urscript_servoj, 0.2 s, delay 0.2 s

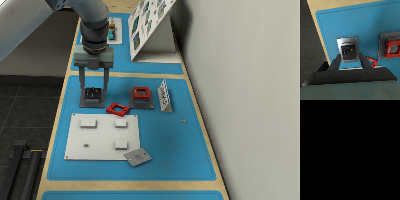R joints -28 48 43 90 -36 58 -7, 356 475 870, -1 -1 -100, 100 -2 -1, 57. Torso joints 478. Camera 411 -444 1440, 11 83 -55, 99 -7 9
servoj([-0.4895, 0.8340, 0.7501, 1.5697, -0.6314, 1.0102, -0.1186])
rq_move(123)
set_torso([0.478])

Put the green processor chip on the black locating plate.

servoj([-0.4694, 0.8044, 0.6354, 1.4889, -0.5203, 1.0325, 0.1863])
rq_move(195)
